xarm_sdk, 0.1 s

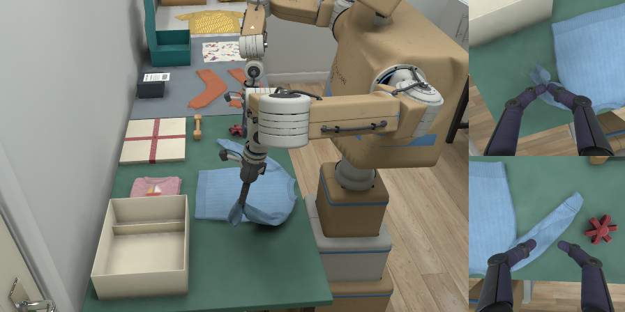R 345 -217 895, 13 6 -99, 1 -100 -6, 35, tips 0 -26 146, 0 26 146. L 363 176 939, 17 -6 -98, -23 -97 2, 0, tips 0 8 147, 0 -8 147. Base. Camera 392 987 1694, -1 -80 -60, -100 2 -1
right.set_servo_cartesian([345.3, -217.0, 894.9, -176.4, -7.8, 0.0])
right.set_gripper_position(236)
right.move_thumb(0.0, -25.9, 146.1)
right.move_index(0.0, 25.8, 146.5)
left.set_servo_cartesian([363.4, 176.2, 939.2, 178.9, -10.6, -13.0])
left.set_gripper_position(0)
left.move_thumb(0.0, 8.1, 146.7)
left.move_index(0.0, -7.7, 147.1)
base.move(0.0, 0.0, 0.0)

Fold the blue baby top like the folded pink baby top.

right.set_servo_cartesian([345.3, -217.2, 894.9, -176.4, -7.8, 0.0])
right.set_gripper_position(235)
right.move_thumb(0.0, -25.8, 146.1)
right.move_index(0.0, 26.2, 146.4)
left.set_servo_cartesian([362.0, 146.8, 947.0, 176.4, -10.9, -7.6])
left.move_thumb(0.0, -9.7, 137.7)
left.move_index(0.0, 17.1, 134.2)
